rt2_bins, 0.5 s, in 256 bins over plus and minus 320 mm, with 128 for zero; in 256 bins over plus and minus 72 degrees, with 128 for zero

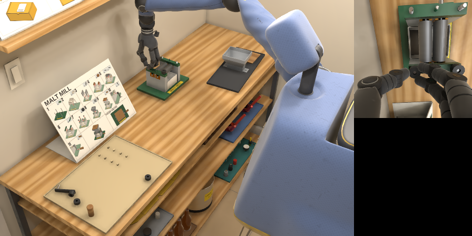R 957 -491 148, 1 0 -100, -99 15 -1, 12, tips 0 -18 175, 15 19 178, -15 14 176. Base. Camera -146 1031 1297, 41 -67 -63, -85 -53 1

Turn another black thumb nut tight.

0 127 127 128 128 129 31 255 128 128 128 128 128 128 128 128 128 128 128 128
